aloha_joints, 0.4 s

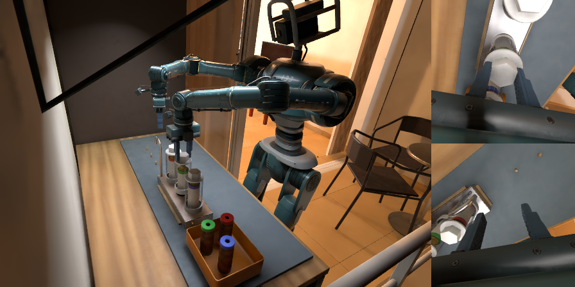R joints 93 47 -92 90 -88 90 -117, 506 -249 250, 0 1 -100, -33 -94 -1, 56. L joints 100 7 -110 74 -75 76 158, 503 -3 215, 0 0 -100, -100 -9 0, 35. Torso joints 488. Base. Camera 824 744 671, -47 -77 -44, -87 49 7
[1.752, 0.123, -1.914, 1.294, -1.301, 1.321, 2.765, 0.32, 1.619, 0.818, -1.598, 1.573, -1.528, 1.578, -2.050, 0.51, 0.488, 0.000, 0.000, 0.000]

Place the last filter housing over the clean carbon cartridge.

[1.711, 0.133, -1.870, 1.290, -1.348, 1.345, 2.086, 0.00, 1.620, 0.817, -1.597, 1.570, -1.527, 1.579, -2.052, 0.51, 0.488, 0.000, 0.000, 0.000]
